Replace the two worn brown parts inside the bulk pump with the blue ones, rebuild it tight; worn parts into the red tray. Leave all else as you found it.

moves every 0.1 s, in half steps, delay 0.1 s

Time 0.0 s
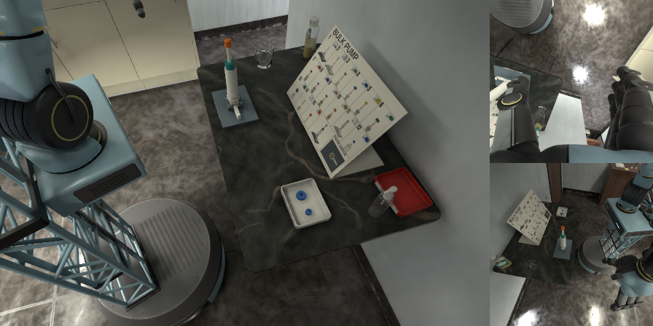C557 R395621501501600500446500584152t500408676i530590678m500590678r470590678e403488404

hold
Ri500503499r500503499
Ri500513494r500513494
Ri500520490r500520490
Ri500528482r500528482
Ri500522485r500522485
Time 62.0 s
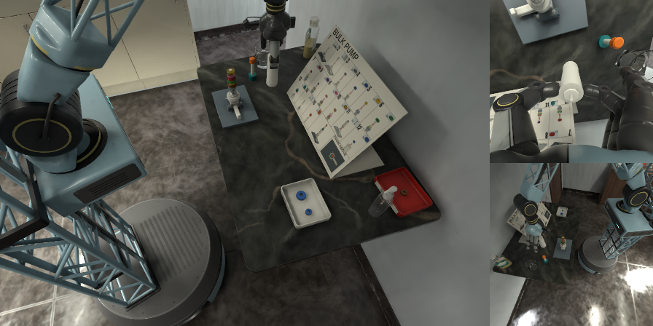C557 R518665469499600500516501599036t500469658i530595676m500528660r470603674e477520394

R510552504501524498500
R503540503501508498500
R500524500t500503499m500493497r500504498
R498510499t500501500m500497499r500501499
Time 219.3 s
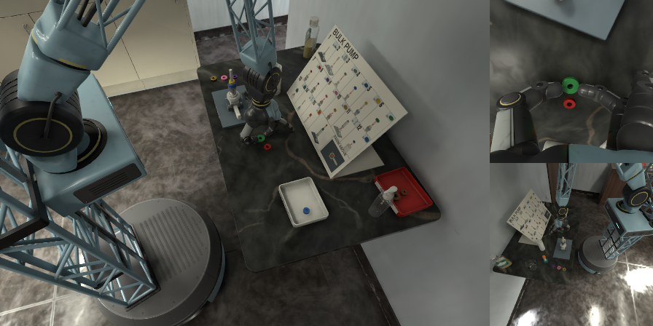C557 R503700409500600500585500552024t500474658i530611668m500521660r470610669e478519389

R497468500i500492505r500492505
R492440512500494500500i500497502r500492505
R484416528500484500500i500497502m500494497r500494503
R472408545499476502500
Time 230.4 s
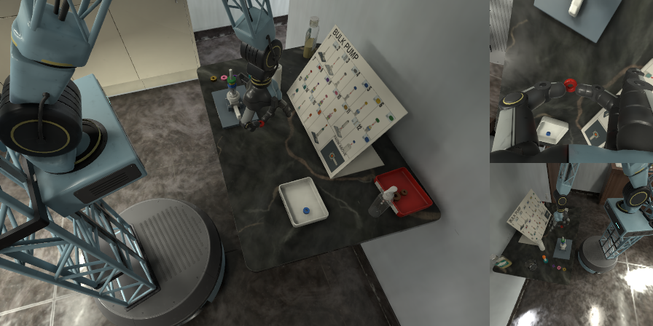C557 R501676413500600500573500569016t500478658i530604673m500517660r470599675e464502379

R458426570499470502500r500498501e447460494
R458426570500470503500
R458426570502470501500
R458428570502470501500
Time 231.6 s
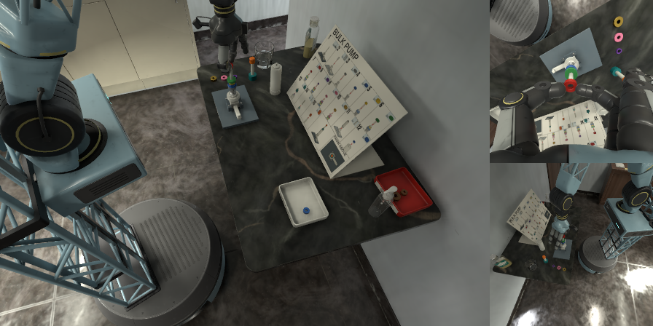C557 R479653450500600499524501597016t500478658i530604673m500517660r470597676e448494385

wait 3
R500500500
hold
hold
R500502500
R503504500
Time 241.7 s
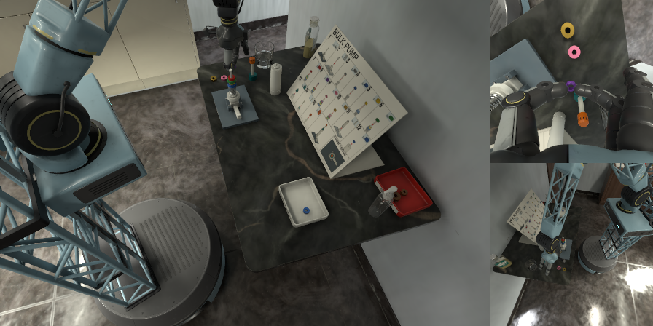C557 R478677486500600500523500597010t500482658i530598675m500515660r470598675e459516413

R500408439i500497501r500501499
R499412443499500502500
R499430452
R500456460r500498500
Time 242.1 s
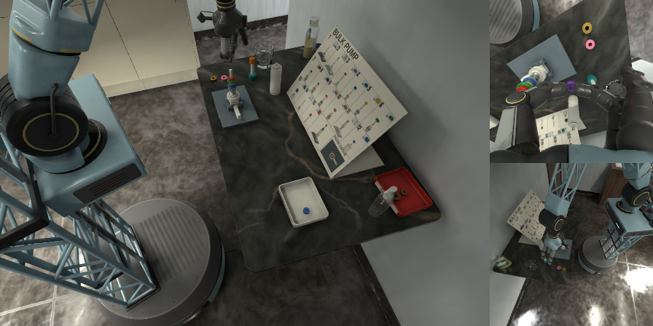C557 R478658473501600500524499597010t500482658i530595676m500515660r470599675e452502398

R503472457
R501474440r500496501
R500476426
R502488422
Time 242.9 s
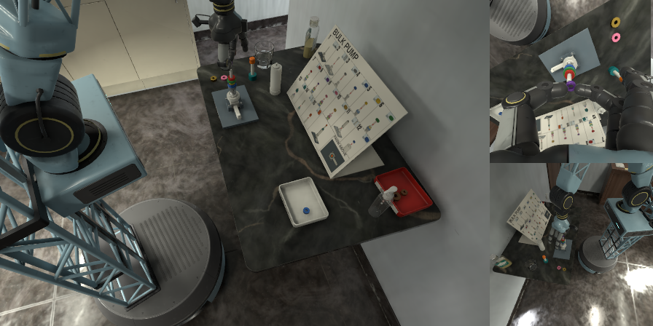C557 R479653450500600500524500597010t500482658i530594676m500515660r470594676e448494384

hold
hold
hold
hold
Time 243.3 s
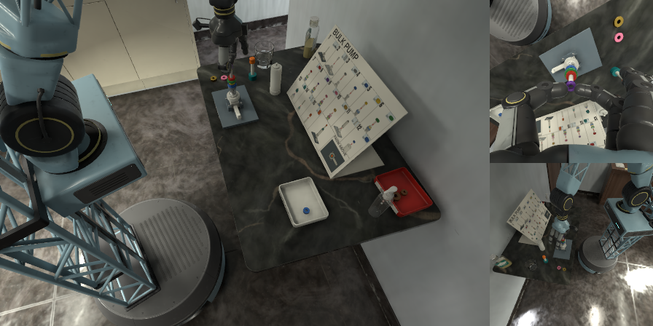C557 R479654450500600500524500597010t500482658i530594676m500515660r470594676e449494384

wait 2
R500502500
R501504498
R501508498
R500510500
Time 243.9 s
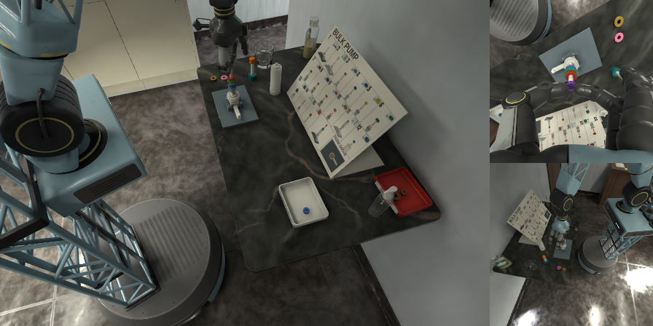C557 R479654450500600500524500597010t500482658i530594676m500515660r470594676e449495384

R500510500
R500508500
R498508499
R500508500
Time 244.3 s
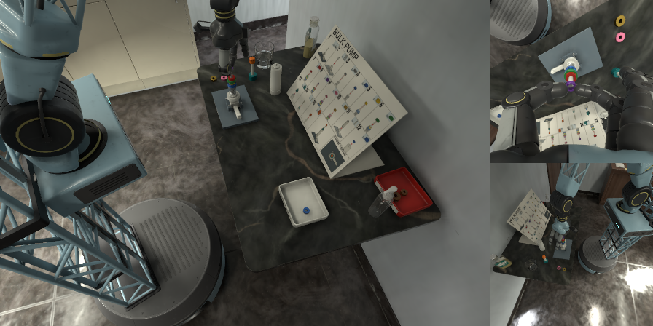C557 R479656450500600500524500597010t500482658i530594676m500515660r470594676e450496385

hold
hold
R498500499
hold
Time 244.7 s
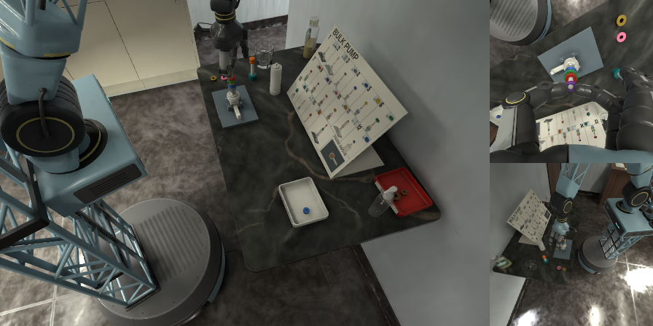C557 R479657450500600500524500597010t500482658i530594676m500515660r470594676e451496386

hold
R500512500
R500526500
R502528501
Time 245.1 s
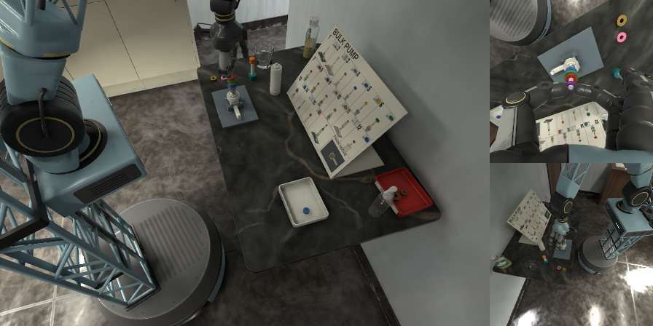C557 R479659450500600500524500597010t500482658i530594676m500515660r470594676e452497387

R501522498t500502499m500495497
Rt500501500m500498499
R500504500t500499500m500501500
hold
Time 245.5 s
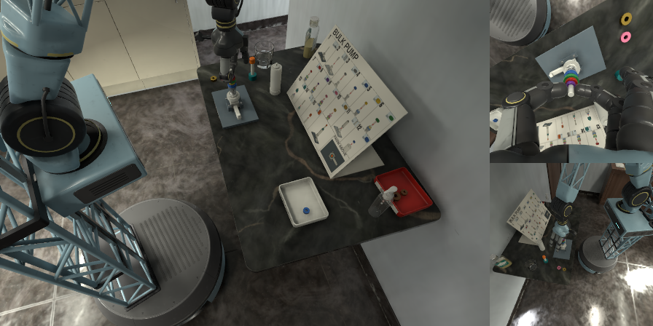C557 R479663450500600500524500597010t500482658i530594676m500515660r470594676e453499389

Rt500499500m500502500
Rt500498500m500502500
Rt500496500i500509496m500504500r500509496
Ri500519490m500504500r500516492
Ri500523486r500521488
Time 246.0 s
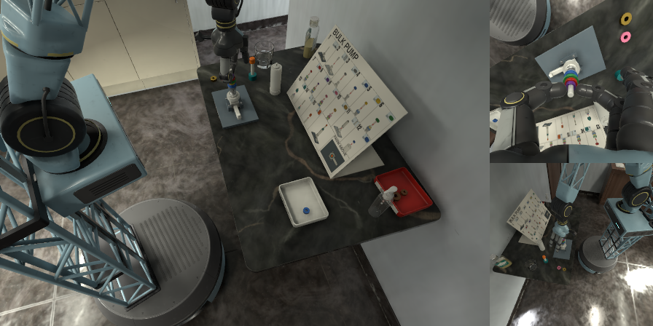C557 R479663450500600500524500597017t500478658i530603673m500519660r470602673e453499389

Ri500519487r500519488
Ri500511491r500514489
Ri500507494r500509493
Ri500504496
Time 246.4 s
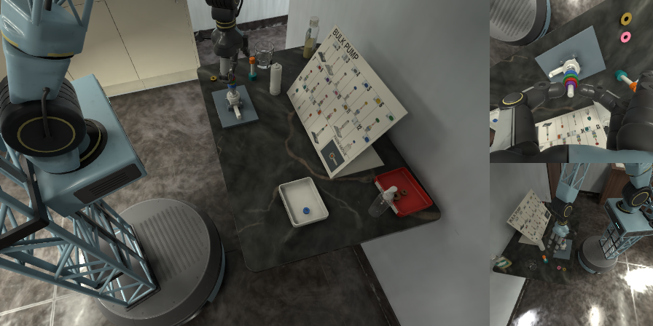C557 R479663450500600500524500597020t500477658i530621660m500520660r470622660e453499389

Ri500504497r500503497
hold
R500498500r500501499
R500490500r500503497
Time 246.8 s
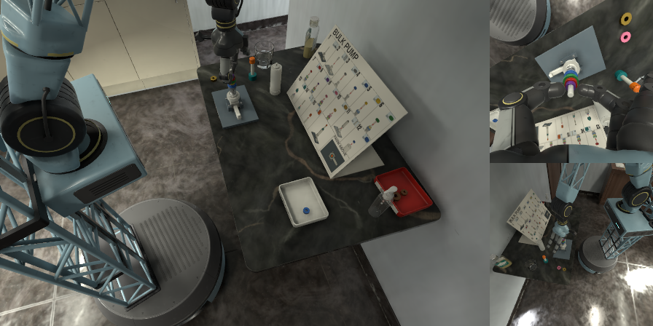C557 R479663450500600500524500597020t500477658i530625657m500520660r470621661e453499389

R500478500r500503497
R500458500r500504496
R499442502t500499500m500502500
R495444512t500496500m500505500r500505496
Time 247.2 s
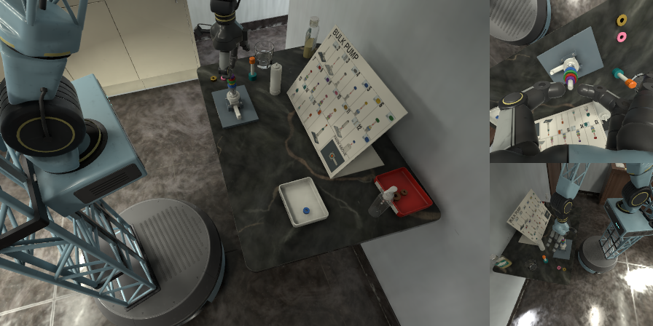C557 R479654450500600500524500597020t500477658i530625657m500521660r470621661e449495384

R492460525
R489486543r500504496
R484508555r500501499
R485518551
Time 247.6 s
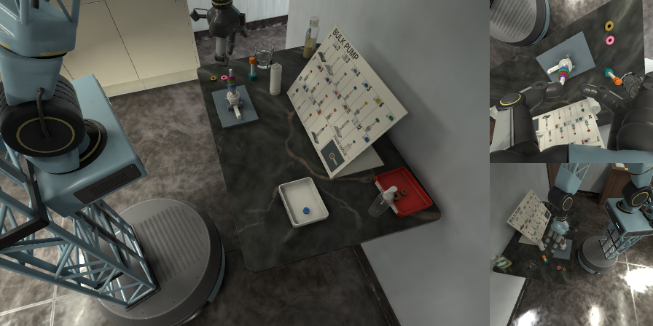C557 R476650459500600499524500597028t500474658i530625657m500525660r470625657e447495387

R487518542
R488522538
R489528540
R490536539
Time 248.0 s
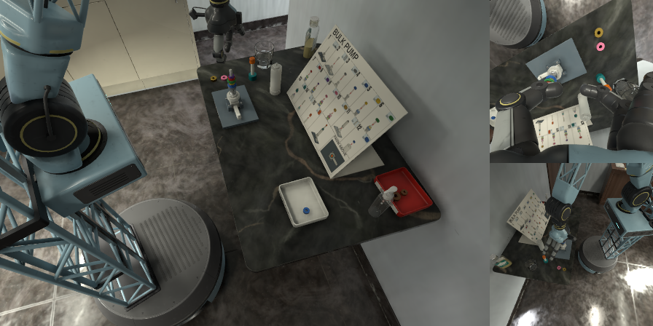C557 R474656468500600499524501597029t500473658i530625657m500525660r470625657e450499396

R490542536
R486558544
R484576558
R481586565
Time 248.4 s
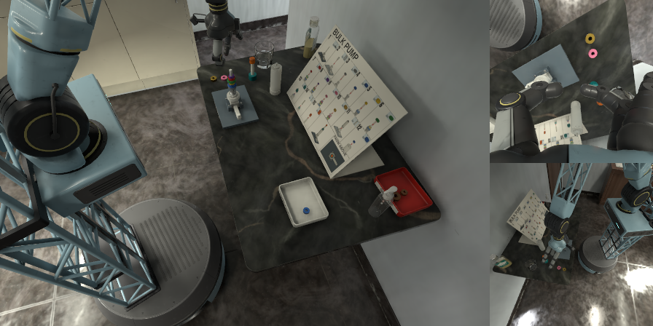C557 R471668478500600499524501597029t500473658i530625657m500525660r470625657e454509408

R481586565
R483582559e512566571
R485578551e509562563
R491560532e503546545
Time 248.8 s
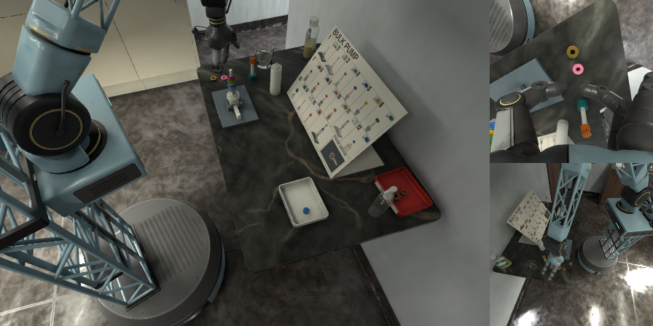C557 R467687491499600499524501597029t500473658i530625657m500525660r470625657e457524424

R497538513e502526525
R500516503e499510510
R501506498e499502502
Re498498499
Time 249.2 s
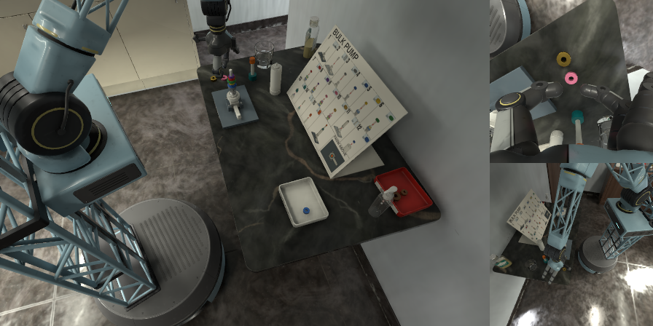C557 R467692493500600499524501597029t500473658i530625657m500525660r470625657e457528428

hold
hold
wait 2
R500508500
R500520500
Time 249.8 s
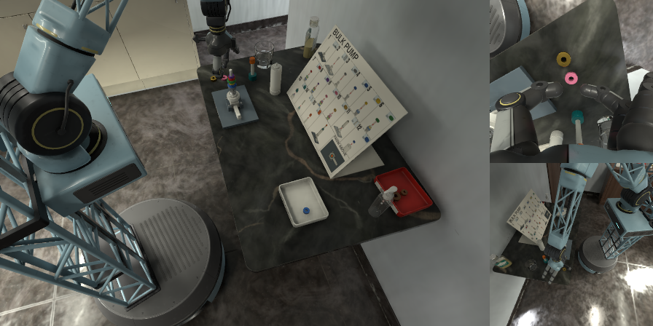C557 R467692493500600500524500597029t500473658i530625657m500525660r470625657e457528428

R500532500
R502536501
R502530501
R500518500
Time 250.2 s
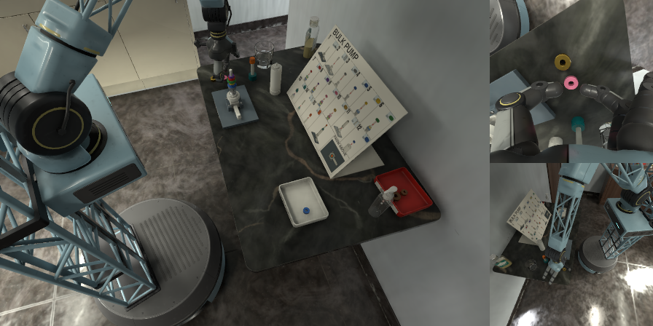C557 R467699493500600499524501597029t500473658i530625657m500525660r470625657e458533432

R500506500
hold
hold
Rt500504500m500496500
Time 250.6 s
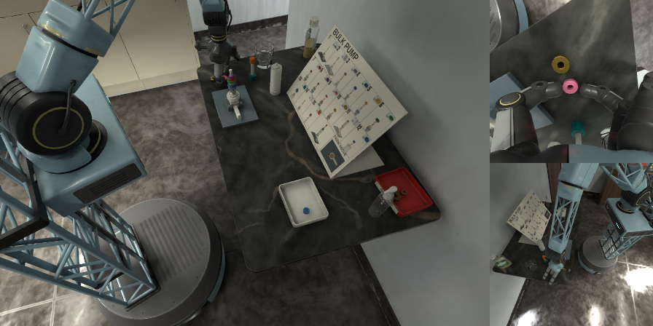C557 R467701493500600500524500597029t500473658i530625657m500525660r470625657e458533432

Rt500506500m500495500
Rm500495500
Rm500495500
Rt500503500m500495500
Rt500499499m500498499
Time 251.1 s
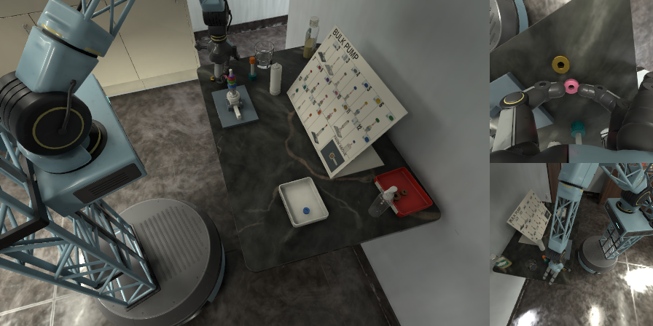C557 R467700493500600500524500597019t500478659i530625657m500520661r470625657e458533432

Rt500501498i500497503m500495497r500496503
Ri500492507r500493506
Rt500504498m500494498r500493506
Ri500491507m500495498r500492506
Ri500491507r500492506
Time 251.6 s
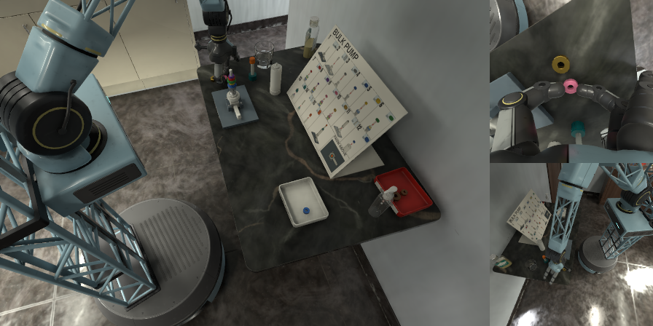C557 R467701493500600500524500597018t500477658i530618663m500519660r470618663e458533432

Ri500492506r500492506
Ri500492505r500492505
R500492497i500494504r500492505
R500478497r500492505
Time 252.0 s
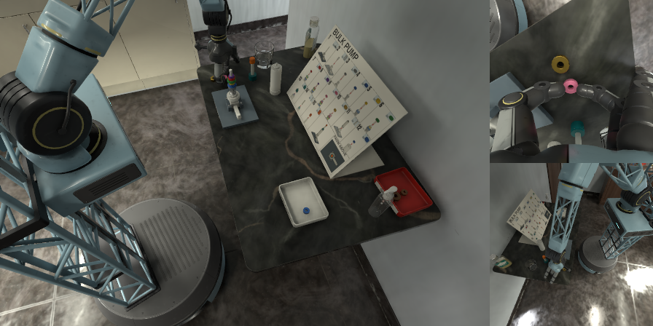C557 R467700493500600500524500597018t500477658i530612668m500519660r470611668e458532432

R501454493i500494504r500492505
R506426481i500495503r500492505
R510410464
R513406448
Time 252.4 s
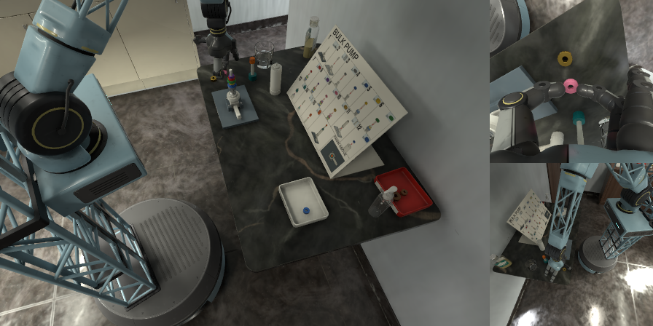C557 R468688490500600500524500597018t500477658i530605672m500519660r470601674e456522423

R517408438i500498501e497430418
R518408436e495432414
R517412438e487438417
R514420444i500498501
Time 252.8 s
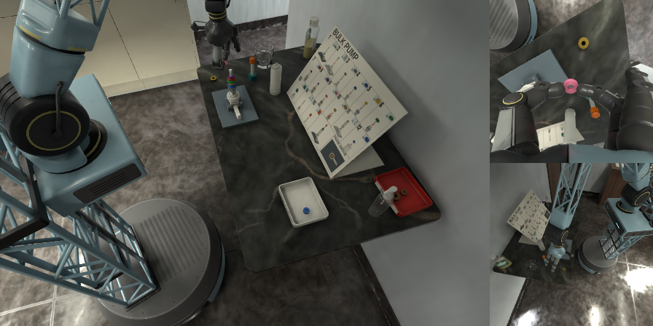C557 R471668477501600500523499597018t500477658i530603673m500519660r470599675e453506405

R514436454
R510456467
R510466464i500498501
R516462448
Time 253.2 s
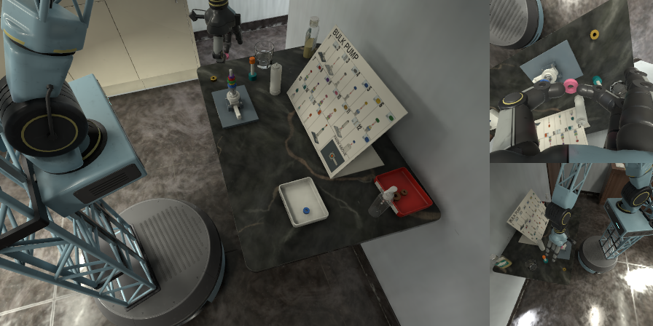C557 R474655468500600500523500597018t500477658i530601674m500519660r470599675e450498394

R519466429
R522484423
R517506441
R510522467i500498501m500495498
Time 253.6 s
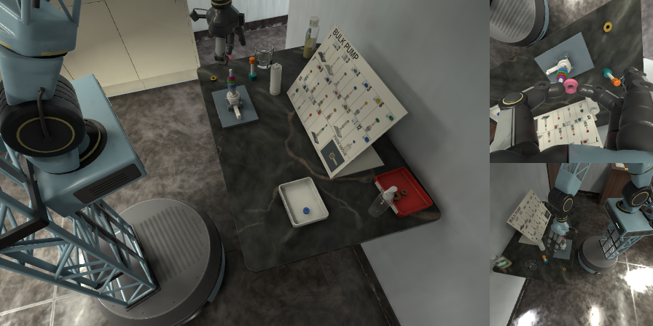C557 R478650453500600500524500597018t500477658i530600674m500519660r470599675e447493383

R505520488
R501510498
hold
hold
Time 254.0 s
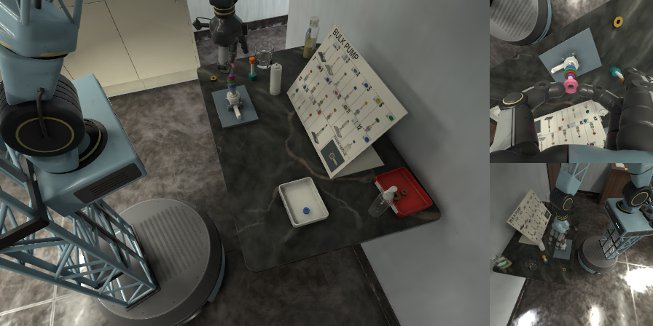C557 R479653450500600500524500597018t500477658i530598675m500519660r470599675e449494384

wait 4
R500502497
R500506497
R501508498
R500508500
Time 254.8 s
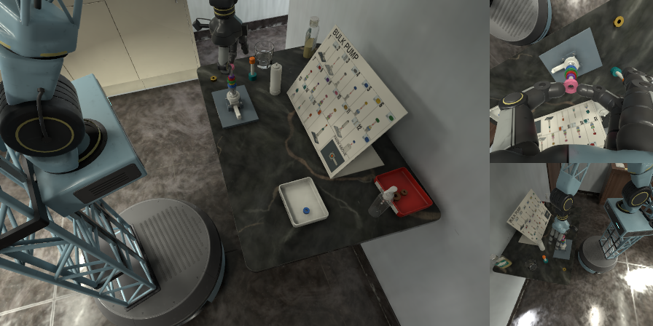C557 R479654450500600500524500597018t500478658i530598675m500519660r470599675e449495384

R500508500
R500510500
R500510500
R500508500
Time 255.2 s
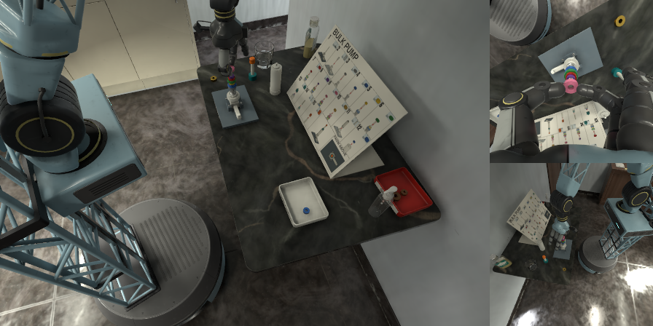C557 R479656450500600500524500597018t500478658i530598675m500519660r470599675e450496386

R500504500
hold
hold
R498508499
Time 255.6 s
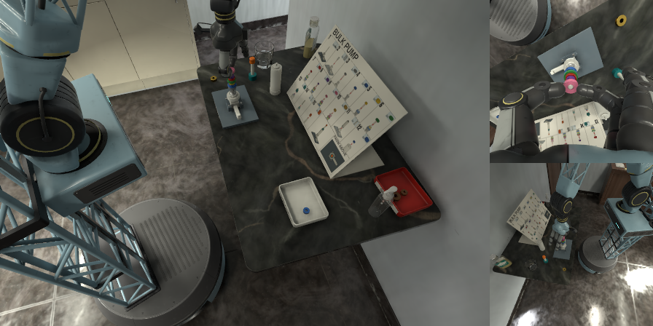C557 R479657450500600500524500597018t500478658i530598675m500519660r470599675e450496386

R500518500
R500518500
R501514498t500503498m500496498
Rt500501500m500499500
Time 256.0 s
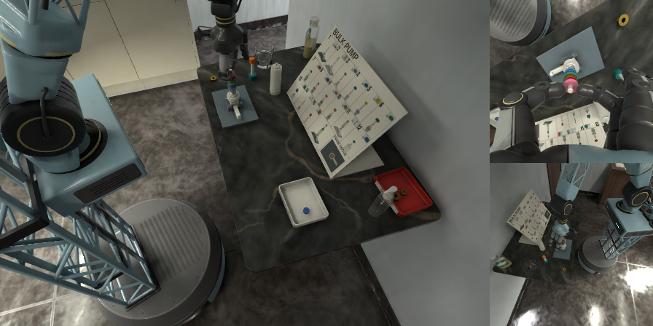C557 R479661450500600500524500597018t500478658i530598675m500519660r470599675e452498388

R500502500t500499500m500501500
hold
Rt500498500m500502500
Rt500497500i500507496m500504500r500507496
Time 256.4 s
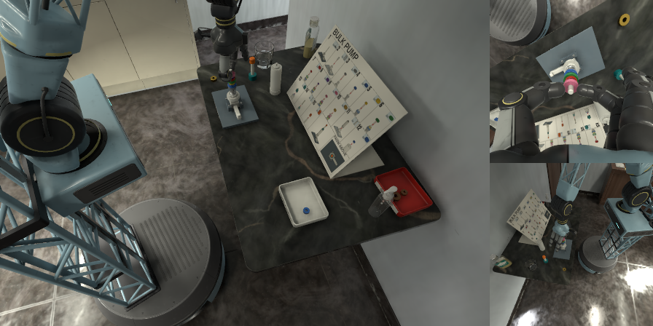C557 R479661450500600500524500597020t500477658i530598675m500520660r470599675e452498388

Rt500496500i500515491m500505500r500514491
Ri500520487r500515491
Ri500518487r500514490
Ri500512491r500513490
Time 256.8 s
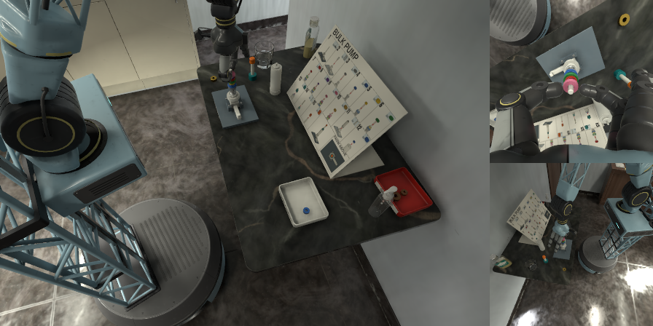C557 R479661450500600500524500597028t500473658i530617664m500524660r470614666e452498388

Ri500507494r500510492
Rr500507494
Ri500502498
hold
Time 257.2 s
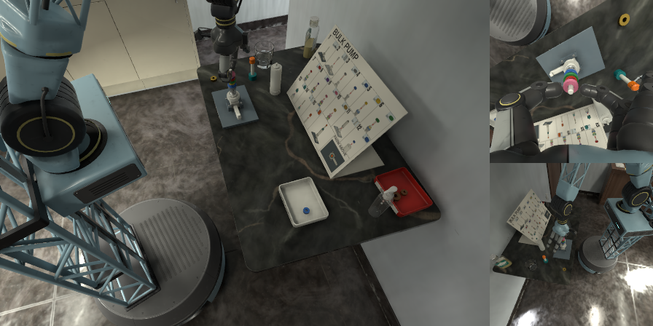C557 R479661450500600500524500597029t500473658i530623658m500525660r470623659e452498388

Ri500501499r500502498
Rr500503497
R500492500
R500482500
R500466500r500504496
